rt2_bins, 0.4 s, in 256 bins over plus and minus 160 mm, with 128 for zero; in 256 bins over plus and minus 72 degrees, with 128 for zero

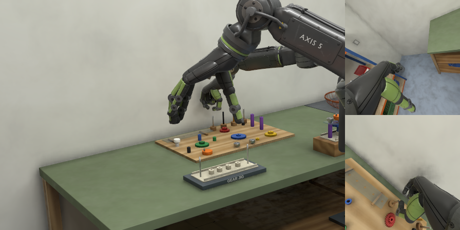R 620 -577 938, 1 0 -100, 85 -52 1, 10, tips 17 29 106, 18 65 108, 6 44 74, -10 40 66, -22 40 59. L 313 474 1224, 0 0 -100, -100 0 0, 96, tips 15 12 123, 21 -106 124, 4 -106 125, -13 -107 122, -28 -104 102. Base. Camera 6 1472 1517, 34 -90 -26, -94 -34 -6

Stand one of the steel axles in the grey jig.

0 126 127 105 128 128 128 228 128 128 128 128 128 128 128 128 128 128 128 128 128 128 128 128 128 128 128 128 128 0 128 128 128 128 128 128 128 128 128 128 128 128 128 128 128 128 128 128
